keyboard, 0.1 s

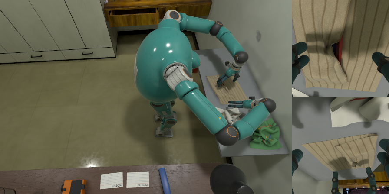R 561 938 518, -2 85 53, -100 -1 -2, 119, tips 0 -69 145, 12 68 147, -12 67 147. L 525 954 702, 0 100 -2, 97 1 25, 100, tips 0 59 145, 12 -58 147, -12 -58 147. Base. Camera 1840, -4 85 53, 100 5 0

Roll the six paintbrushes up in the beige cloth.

R> x1 L> a2
